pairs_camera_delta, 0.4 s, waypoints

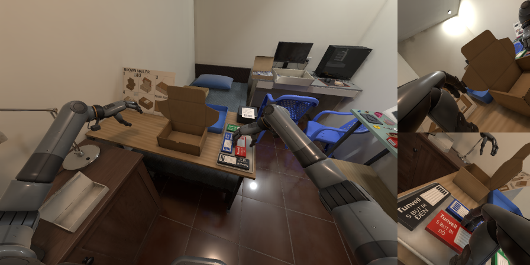R 242 60 718, -1 74 67, -97 -18 19, 65, tips 17 6 124, 27 88 125, 6 88 124, -16 87 121. L -325 -76 665, 34 36 87, -56 82 -12, 66, tips 17 -6 124, 27 -88 125, 6 -88 124, -16 -88 121. Base. Head 5 42. Camera 555, 0 -74 -67

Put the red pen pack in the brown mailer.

R: position x=+1 y=+6 z=+6 rotation rx=-0.3 ry=+0.2 rz=-0.1 grip=-1 thumb thumb_x=+0 thumb_y=+0 thumb_z=+0 index index_x=+0 index_y=+0 index_z=+0 middle middle_x=+0 middle_y=-1 middle_z=+0 ring ring_x=+0 ring_y=+0 ring_z=+0 | L: position x=+0 y=+0 z=+0 grip=+1 thumb thumb_x=+0 thumb_y=+1 thumb_z=+0 index index_x=+0 index_y=+0 index_z=+0 middle middle_x=+0 middle_y=+1 middle_z=+0 ring ring_x=+0 ring_y=+0 ring_z=+0 | base forward=+0 left=+0 turn_left=+0.0
